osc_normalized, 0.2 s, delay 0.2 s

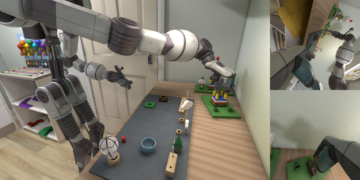R 883 70 82, 7 -4 -100, 74 -67 7, 5, tips 22 41 153, 24 75 155, 9 56 79. L 319 127 146, 30 -72 62, -69 29 66, 119, tips 21 14 152, 30 -130 154, 6 -130 154. Base. Camera 632 -689 415, -26 88 -40, 96 25 -7

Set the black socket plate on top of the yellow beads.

[0.000, 0.000, 0.000, 0.000, 0.000, 0.000, 0.53, 0.000, -0.036, 0.000, -0.005, 0.033, 0.000, 0.000, -0.004, 0.013, 0.000, 0.000, 0.000, 0.000, 0.000, 0.000, -1.00, 0.000, 0.000, 0.000, 0.000, 0.000, 0.000, 0.000, 0.000, 0.000, 0.000, 0.000, 0.000]
